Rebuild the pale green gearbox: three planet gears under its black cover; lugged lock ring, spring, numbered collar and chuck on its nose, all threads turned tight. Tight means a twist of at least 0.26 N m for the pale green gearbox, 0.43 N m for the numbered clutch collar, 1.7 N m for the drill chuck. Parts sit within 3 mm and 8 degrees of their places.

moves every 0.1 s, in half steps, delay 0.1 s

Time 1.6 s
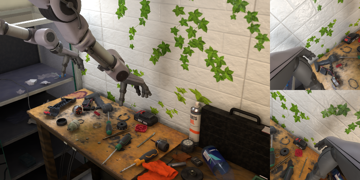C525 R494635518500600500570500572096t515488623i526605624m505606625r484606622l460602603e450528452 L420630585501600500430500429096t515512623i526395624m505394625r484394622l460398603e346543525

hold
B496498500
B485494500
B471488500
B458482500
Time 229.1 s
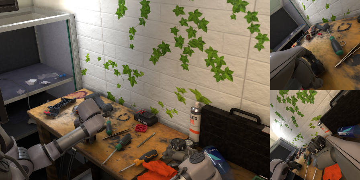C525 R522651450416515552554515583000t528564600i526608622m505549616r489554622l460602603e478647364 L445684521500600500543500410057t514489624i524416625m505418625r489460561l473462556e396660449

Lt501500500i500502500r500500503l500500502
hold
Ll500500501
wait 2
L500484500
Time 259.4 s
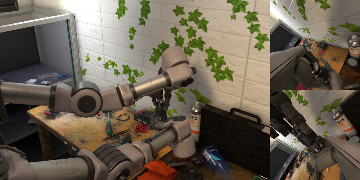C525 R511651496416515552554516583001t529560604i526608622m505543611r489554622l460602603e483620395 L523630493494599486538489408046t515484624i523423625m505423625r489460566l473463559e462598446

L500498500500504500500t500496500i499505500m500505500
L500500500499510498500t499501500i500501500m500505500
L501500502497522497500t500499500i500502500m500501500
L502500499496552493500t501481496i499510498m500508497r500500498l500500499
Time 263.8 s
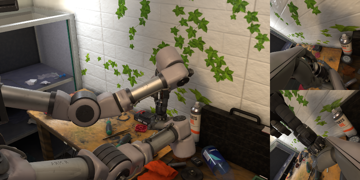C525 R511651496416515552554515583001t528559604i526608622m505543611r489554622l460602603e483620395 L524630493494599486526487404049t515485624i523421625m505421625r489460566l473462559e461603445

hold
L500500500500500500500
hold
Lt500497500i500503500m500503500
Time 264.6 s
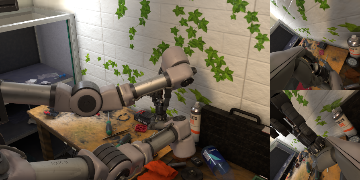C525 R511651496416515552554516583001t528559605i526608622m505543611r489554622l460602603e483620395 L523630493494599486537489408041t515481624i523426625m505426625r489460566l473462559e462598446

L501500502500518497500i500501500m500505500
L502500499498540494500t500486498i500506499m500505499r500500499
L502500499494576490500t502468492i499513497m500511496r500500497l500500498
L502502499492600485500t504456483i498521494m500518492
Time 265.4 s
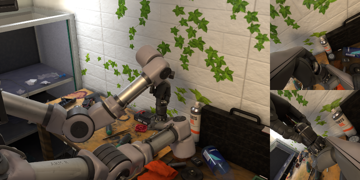C525 R511652496416515552554516583001t529560604i526608622m505543611r489554622l460602603e483620395 L523630493493599485446484417035t515478624i523428625m505429625r489460562l473462556e454620443

L500500500492610485500
L500500500492612485500r500499497l500499498
L500500500491612484500
L500500500491610484500
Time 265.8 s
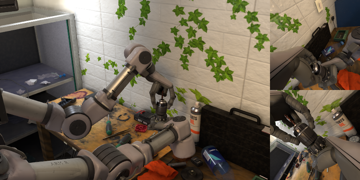C525 R511651496416515552554516583001t529560604i526608622m505543611r489554622l460602603e483620395 L523630492493599487401491486035t515478624i523429625m505429625r489460558l473462554e449623456

L498500501491610487500r500499499l500499498
L498500501492602488500
L498500501492586488500
L498500501495560491500r500499499l500499499
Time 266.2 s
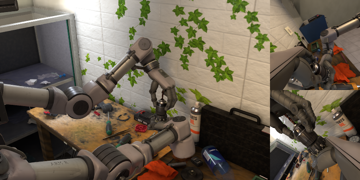C525 R511651496416514552554515583001t529560604i526608622m505543611r489554622l460602603e482620395 L523630492494599487421503561035t515478624i523429625m505429625r488458557l472461552e449611471

L497500503497528497500
hold
L498500501501502502500
L500500500
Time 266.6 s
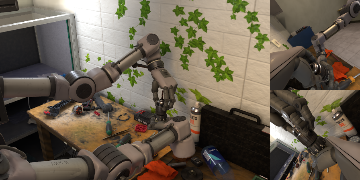C525 R511651496416515552554515583001t529560604i526608622m505543611r489554622l460602603e482620395 L523630492494599485441509580035t515478624i523429625m505429625r488457556l472460551e452600474

hold
Lt503475493i499513497m500512496
Lt500498500i500501500m500501500
Lt500501500i500499500m500499500
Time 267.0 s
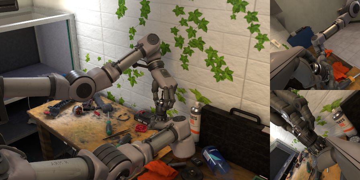C525 R511651496416515552554515583001t529560604i526608622m505543611r489554622l460602603e482620395 L523630492494599485441508581035t515479624i523428625m505429625r488457556l472460551e452600474

L500500500501498502500
L500500500501494502500t500499500i500499500m500499500
L500500500501486502500t500500499i500499500m500499500
L500500500504466505500t500503499i500496500m500496500
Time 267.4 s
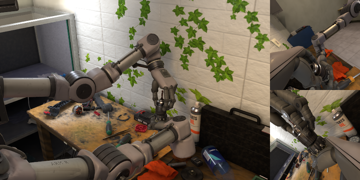C525 R511651496416515552554515583001t528559604i526608622m505543611r489554622l460602603e482620395 L523630492493599486439507579040t514481625i523427625m505427625r488457556l472460551e452601474

L501502502505434509500t501507500i501493500m500492500r500502504l500502504
L502502499506408513500t501505500i500495500m500494500r500503506l500501504
L502500499505396514500t500501501i500498500m500498500r500502507l500501504
L503498500506390516500i500501500m500502500r500500506l500501505
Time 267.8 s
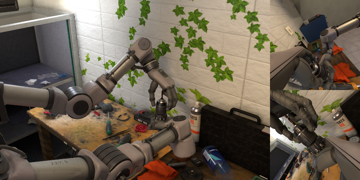C525 R511651496416515552554515583001t528560604i526608622m505543611r489554622l460602603e483620395 L523631493493599486411500546052t515487624i523421625m505420625r489459559l473461554e448615468

L503500500509388516500t500498500m500502500r500500504
L503500500509390516500l500501503
L501500502509388516500
L501498502509390516500l500500501
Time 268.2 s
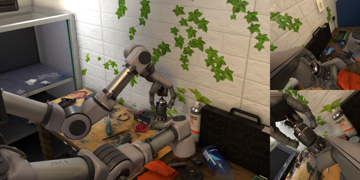C525 R511651496416515552554516583001t528560604i526608622m505543611r489554622l460602603e483620395 L523631493494599485407489465049t515485624i523421626m505422625r489460565l473462559e450623452

L503498500509388519500
L503498500509390519500
L503498500510388518500
L501498502509392516500
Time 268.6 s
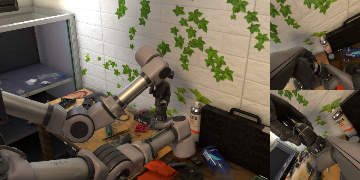C525 R511651496416515552554516583001t528560604i526608622m505543611r489554622l460602603e483620395 L523631493494599485465483408048t515485624i523422626m505422625r489460566l473462560e456617442

L501498502508410515500
L500498503505432512500
L498500501502462506500
hold
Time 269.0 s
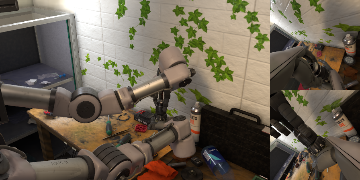C525 R511651496416515552554515583001t528560604i526608622m505543611r489554622l460602603e483620395 L523630493493599486532489406048t515485624i523422626m505422625r489460566l473462560e462600445

hold
hold
L501498502t500498500i500502500m500502500
L503498503500502500500t500495500i500505500m500505500
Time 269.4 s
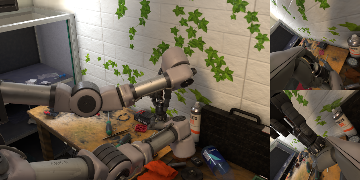C525 R511651496416515552554516583001t528560604i526608622m505543611r489554622l460602603e483620395 L523631493493599486538489408048t515485624i523422626m505422625r489460566l473462560e462598446

L501498502499504498500i500505500m500505500
L500498500499506498500t500496500i499505500m500505500
L500500500500514497500t500501500i499506500m500505500
L503500500499530496500i500501500m500506500
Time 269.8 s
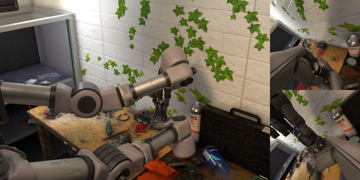C525 R511651496416515552554516583001t528559604i526608622m505543611r489554622l460602603e483620395 L523630493494599485535488407040t515481624i523427626m505427626r489460566l473462560e462599446

L502500499495562491500t501484497i499507498m500506498r500500499l500500499
L502500499494592487500t502466490i499514496m500512495r500500497l500500497
L499502498494608484500t504455483i498521494m500518492
L500500500494612484500t504458484m500519492r500500497l500500498
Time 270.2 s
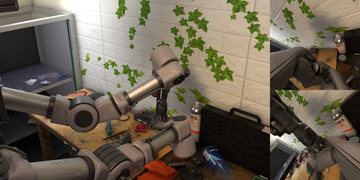C525 R511651496416515552554515583001t529560604i526608622m505543611r489554622l460602603e483620395 L524630493494599485493485401036t516480624i523429625m505429625r489460564l473462558e458612443

L500498500494612484500t504458483i498523493m500521491r500500497l500500498
L501498502494614484500l500500498
L501500502494614484500r500500497l500500498
L498500501494612484500
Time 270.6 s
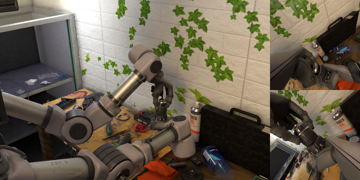C525 R511651496416515552554516583001t529560604i526608622m505543611r489554622l460602603e483620395 L524630493493599486421486441035t515479624i523429625m505429625r489460561l473462555e452622447

L498498501491610484500r500499497l500499498
L500498500491612484500
L498500501491610484500
L498500501492608485500r500499499l500499498
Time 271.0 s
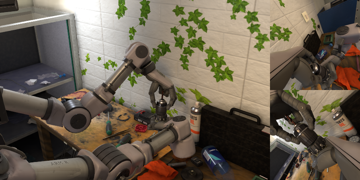C525 R511651496416515552554516583001t529560604i526608622m505543611r489554622l460602603e483620395 L523630492494599487402496519035t515479624i523429625m505429625r488459557l473461553e448620463

L498500501492592488500
L500500503494572490500
L498500501496540495500r500499499l500499499
L498500501500514500500
